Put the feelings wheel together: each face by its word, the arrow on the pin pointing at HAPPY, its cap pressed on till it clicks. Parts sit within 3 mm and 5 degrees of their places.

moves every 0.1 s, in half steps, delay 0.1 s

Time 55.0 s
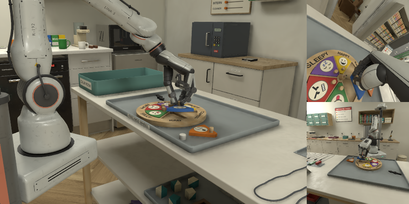C516 R523571506502599484599500516002t521556677i534577678m509581678r486559581l469558574e415462454

R479508502500490506500
R491504501
hold
R500500500
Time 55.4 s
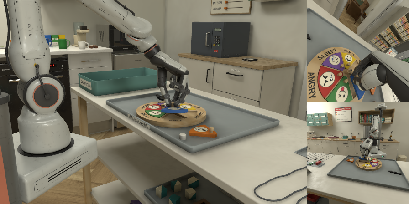C516 R519573506501599484597503522002t521556677i534577678m509581678r486559581l469558574e411463451

hold
hold
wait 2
Rt502506498m500496499r500501500
R502500499
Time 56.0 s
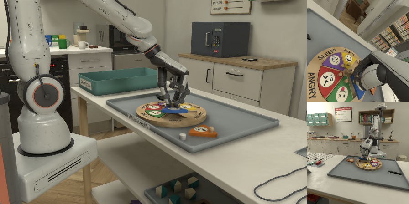C516 R519573506500599484597503522002t521556677i534577678m509581678r486559581l469558574e411463452

hold
hold
hold
R498508499504502499500
